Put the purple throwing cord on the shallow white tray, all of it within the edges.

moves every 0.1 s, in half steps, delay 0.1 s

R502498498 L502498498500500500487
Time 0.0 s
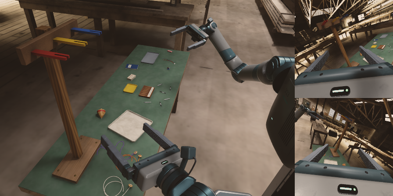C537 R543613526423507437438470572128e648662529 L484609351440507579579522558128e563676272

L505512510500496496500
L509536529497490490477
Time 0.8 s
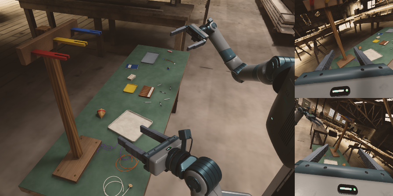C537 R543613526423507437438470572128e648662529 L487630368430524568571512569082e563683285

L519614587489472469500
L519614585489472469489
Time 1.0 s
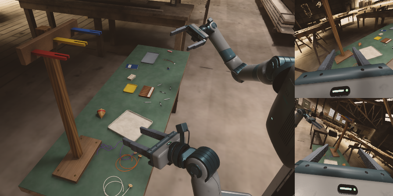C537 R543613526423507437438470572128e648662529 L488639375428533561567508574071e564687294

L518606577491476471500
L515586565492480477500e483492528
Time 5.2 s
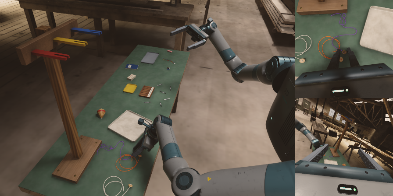C537 R543613526423507437438470572128e648662529 L486727425451587506514501599031e537660338

hold
hold
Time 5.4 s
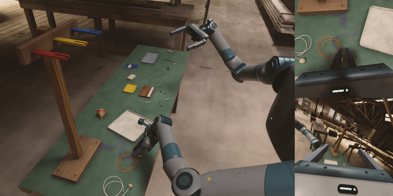C537 R543613526423507437438470572128e648662529 L486727425450586506514501599018e537660338

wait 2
L500480502
L499460506500502500500
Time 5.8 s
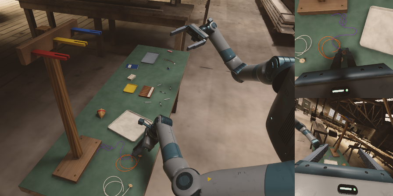C537 R543613526423507437438470572128e648662529 L486728425450586506514501599018e537660338

L495430513500504500500
L494406517500506500500
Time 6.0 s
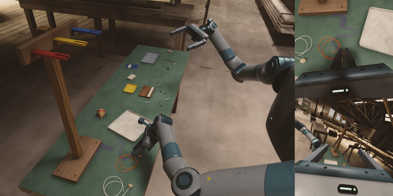C537 R543613526423507437438470572128e648662529 L485725425450586506514501599018e536659338

L490384523502508502500
L491368525502510502500
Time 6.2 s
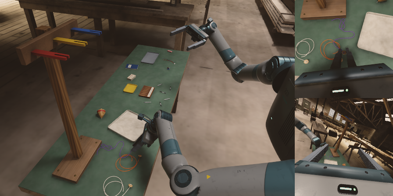C537 R543613526423507437438470572128e648662529 L485719427450586507516501599018e535656338

L491362527502512502500
L491358525500512502500
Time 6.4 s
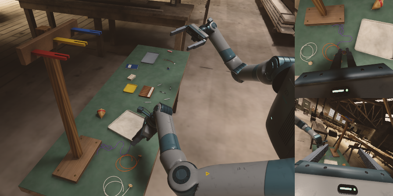C537 R543613526423507437438470572128e648662529 L484709429450586509518500598018e532651339

L491358525500512502500
L491356525500512502500
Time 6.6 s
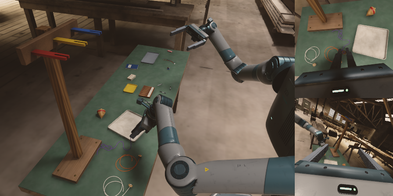C537 R543613526423507437438470572128e648662529 L483697431450586511522500598018e530645339

L492356523500512502500
L490356523502512502500
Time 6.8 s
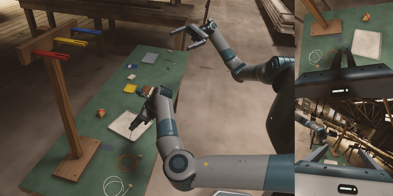C537 R543613526423507437438470572128e648662529 L482686434450585513525500597018e528638341

L492356521502512502500
L492356521502514504500
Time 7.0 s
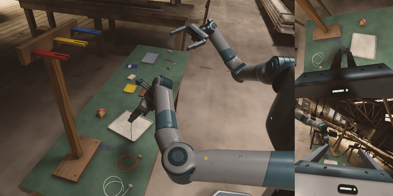C537 R543613526423507437438470572128e648662529 L481674436450585515528500596018e526631342

L492356521500514504500
L492356521500514504500
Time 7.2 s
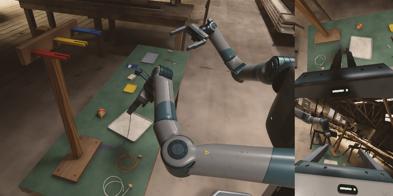C537 R543613526423507437438470572128e648662529 L480662437450585517532500595018e525624343

L492356521502512502500
L494356519502512502500
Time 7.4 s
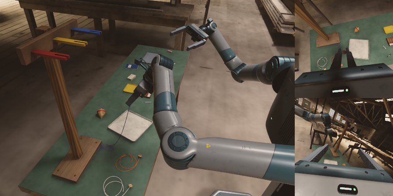C537 R543613526423507437438470572128e648662529 L479651439449584519536500593018e524617345

L494356519502512502500
L494354519502512504500
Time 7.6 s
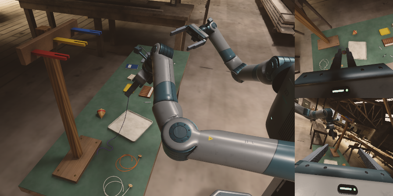C537 R543613526423507437438470572128e648662529 L478639441450584521539500592018e524610347

L494354517502512504500
L494356517502512504500
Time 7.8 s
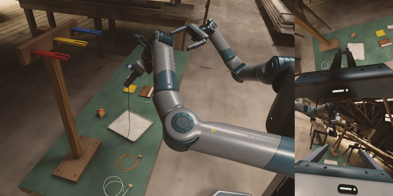C537 R543613526423507437438470572128e648662529 L478627443450584523542499591018e524602349

L496360517502512504500
L495368515502512504500
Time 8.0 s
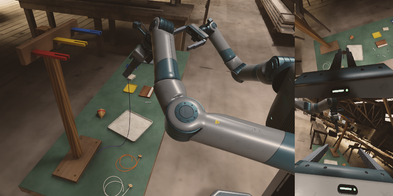C537 R543613526423507437438470572128e648662529 L477616445451583526545499589018e525594351

L497380512502512504500
L497394510500512504500
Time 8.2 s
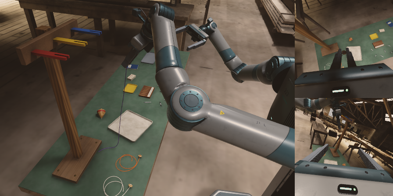C537 R543613526423507437438470572128e648662529 L476605446451583528548499588018e527586353

L499410508500512504500
L499424506502510504500
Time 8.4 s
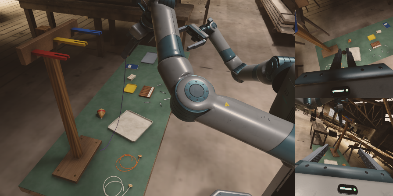C537 R543613526423507437438470572128e648662529 L476596447451582530551500586018e529580355

L501438506502508502500
L500450504502506502500
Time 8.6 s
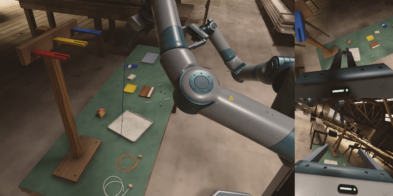C537 R543613526423507437438470572128e648662529 L476589448452582531554500584018e531576356

L500462500
L500472500500504502500
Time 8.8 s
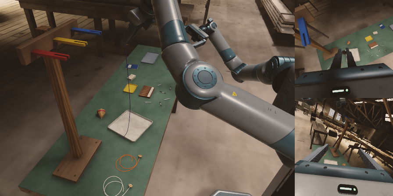C537 R543613526423507437438470572128e648662529 L475585449452581533556500583018e532573357

L502480500
L502490498
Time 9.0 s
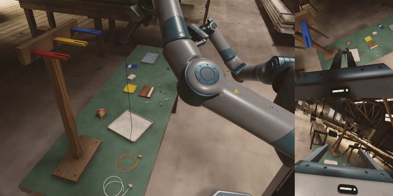C537 R543613526423507437438470572128e648662529 L475582449452581533556500583018e533571358

hold
hold
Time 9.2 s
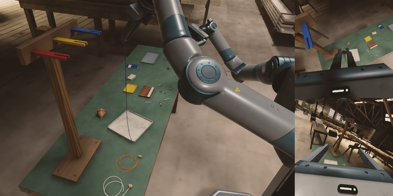C537 R543613526423507437438470572128e648662529 L475581449452581533557500582018e534570358

hold
hold
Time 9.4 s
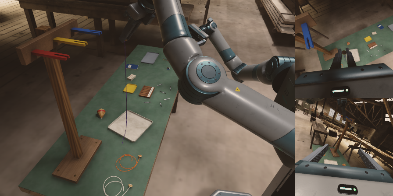C537 R543613526423507437438470572128e648662529 L475581449452581533557500582018e534570358

L504498496
L506498495
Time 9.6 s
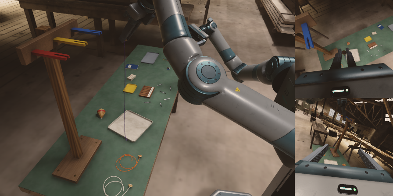C537 R543613526423507437438470572128e648662529 L475581449452581533557500582018e534570358

hold
hold
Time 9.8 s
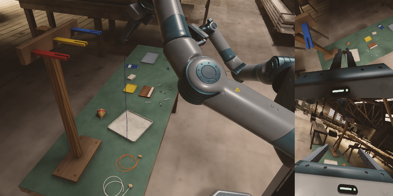C537 R543613526423507437438470572128e648662529 L475581449452581533557500582018e533570358

hold
hold
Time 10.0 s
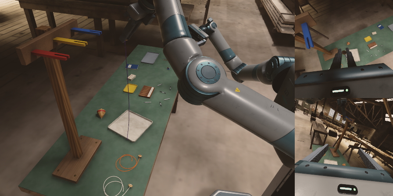C537 R543613526423507437438470572128e648662529 L475581449452581533557500582018e533570358

hold
hold
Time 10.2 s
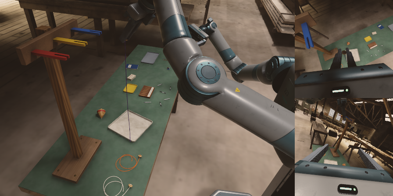C537 R543613526423507437438470572128e648662529 L475581449452581533557500582018e533570358

hold
hold
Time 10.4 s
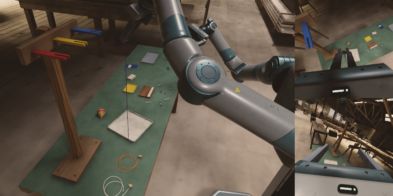C537 R543613526423507437438470572128e648662529 L475581449452581533557500582018e533570358

hold
hold
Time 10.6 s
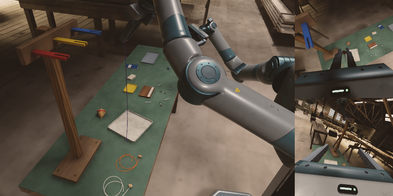C537 R543613526423507437438470572128e648662529 L475581449452581533557500582018e533570358

hold
hold
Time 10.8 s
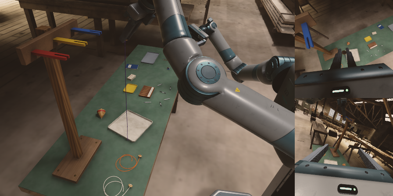C537 R543613526423507437438470572128e648662529 L475581449452581533557500582018e533570358

hold
hold
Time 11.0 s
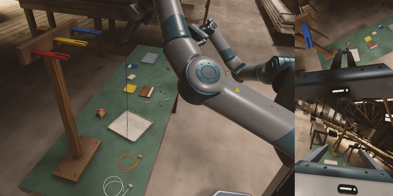C537 R543613526423507437438470572128e648662529 L475581449452581533557500582018e533570358

hold
hold
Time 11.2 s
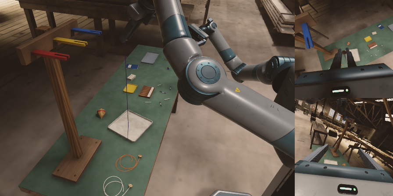C537 R543613526423507437438470572128e648662529 L475581449452581533557500582018e533570358

hold
hold
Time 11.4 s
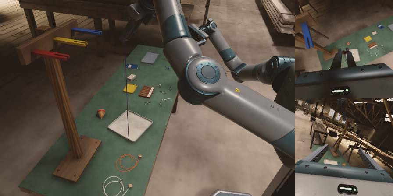C537 R543613526423507437438470572128e648662529 L475581449452581533557500582018e533570358

hold
hold
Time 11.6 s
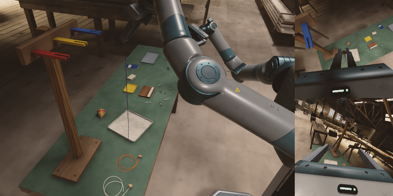C537 R543613526423507437438470572128e648662529 L475581449452581533557500582018e533570358

hold
hold
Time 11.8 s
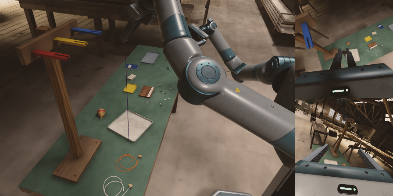C537 R543613526423507437438470572128e648662529 L475581449452581533557500582018e533570358

hold
hold
L502478502
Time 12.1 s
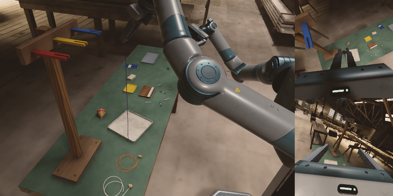C537 R543613526423507437438470572128e648662529 L475581449452581533557500582018e533570358

L503458510500502500500
L504450520500504500500
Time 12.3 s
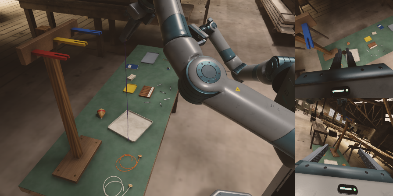C537 R543613526423507437438470572128e648662529 L475580449452581533557500582018e534570358

L505458528
L505474534500506502500
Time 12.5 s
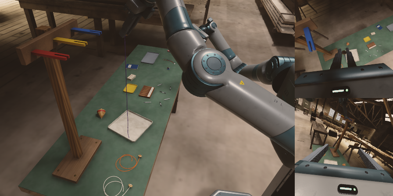C537 R543613526423507437438470572128e648662529 L475576451453581534558500581018e536566361

L504490536500506502500
L504508538502506502500
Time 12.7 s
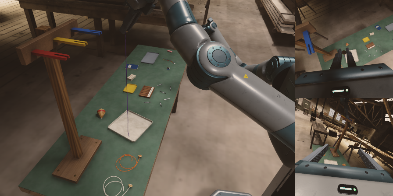C537 R543613526423507437438470572128e648662529 L476574455453581534559500580018e540564365

L504530538502506500500
L504558540502506500500
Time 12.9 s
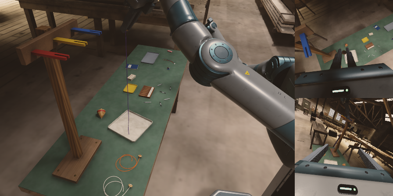C537 R543613526423507437438470572128e648662529 L476575458454581535561500579018e542563369

L504586542500508500500
L504610544500508502500e477582514
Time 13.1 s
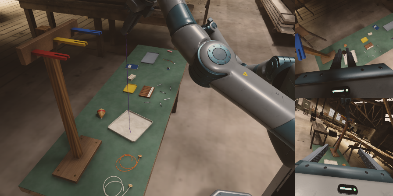C537 R543613526423507437438470572128e648662529 L476580461454581536562500578018e542565370

L504626542500508500500e475594515
L504636538502508500500
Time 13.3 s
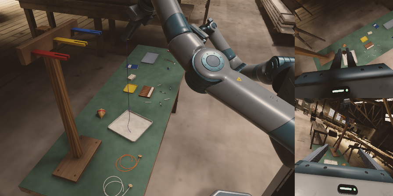C537 R543613526423507437438470572128e648662529 L476589465455581537564500577018e540571371

L505640532502508500500
L506642523502508500500
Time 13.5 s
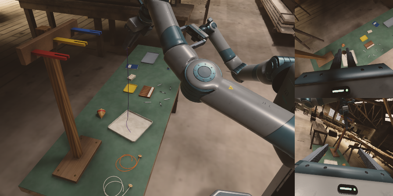C537 R543613526423507437438470572128e648662529 L476600469456581538566500575018e537579372

L506644518500508500500
L505644512
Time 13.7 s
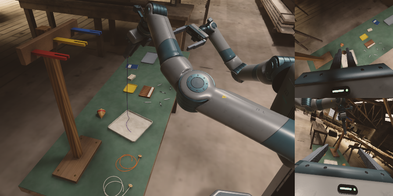C537 R543613526423507437438470572128e648662529 L476612471457581540567500574018e535587370

L505644506500506500500
L504644502500506500500
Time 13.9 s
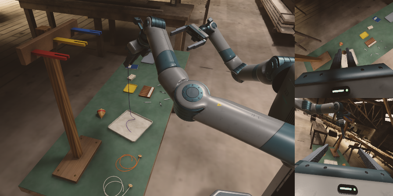C537 R543613526423507437438470572128e648662529 L476624472457581540568500573018e533595369

L504646500502508498500
L504646498502508498500
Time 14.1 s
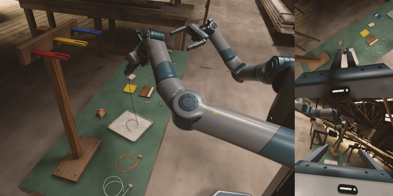C537 R543613526423507437438470572128e648662529 L476636473458581541570500572018e531603368

L502646496500508500500
L504644498500508500500e509596493
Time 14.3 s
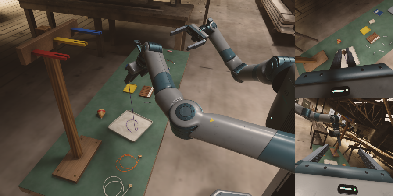C537 R543613526423507437438470572128e648662529 L476649473459581542571499570018e531611366

L504644498500508500500
L504644498500506500500
